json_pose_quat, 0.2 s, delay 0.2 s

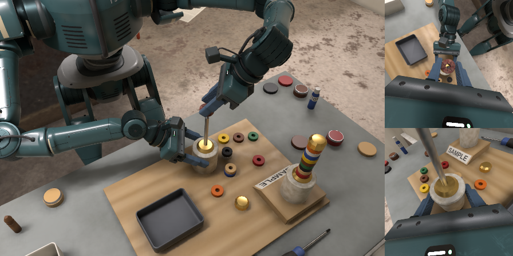R 448 167 70, 34 78 -53, 92 -40 1, 71. L 454 167 256, -30 -48 -82, -84 54 0, 33. Base. Camera 932 -81 784, -60 27 -75, 40 92 0
{"right": {"position": [0.448, 0.167, 0.070], "rotation": [0.263, -0.731, -0.482, -0.406], "gripper": 0.071}, "left": {"position": [0.454, 0.167, 0.256], "rotation": [0.260, 0.458, -0.838, 0.143], "gripper": 0.033}, "base": [0.000, 0.000, 0.000]}

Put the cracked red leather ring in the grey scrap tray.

{"right": {"position": [0.448, 0.168, 0.070], "rotation": [0.262, -0.730, -0.482, -0.407], "gripper": 0.062}, "left": {"position": [0.503, 0.115, 0.240], "rotation": [0.248, 0.527, -0.796, 0.163], "gripper": 0.000}}
